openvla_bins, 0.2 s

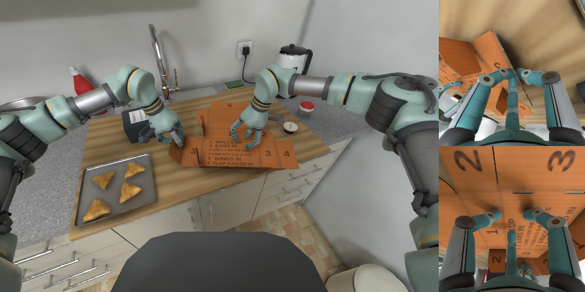R 95 -27 672, -22 66 72, -52 55 -66, 44, tips 0 -30 147, 26 16 147, -26 15 146. L -140 -13 628, 32 63 71, -95 27 18, 1, tips 0 15 144, 6 1 145, -4 0 146. Base. Head 0 47. Camera 526, 0 -68 -73

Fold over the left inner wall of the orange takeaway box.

128 128 128 128 128 128 96 128 128 128 128 128 128 128 128 128 139 121 121 127 111 145 34 128 128 128 127 128 128 128 128 128 128 128 128 128 128
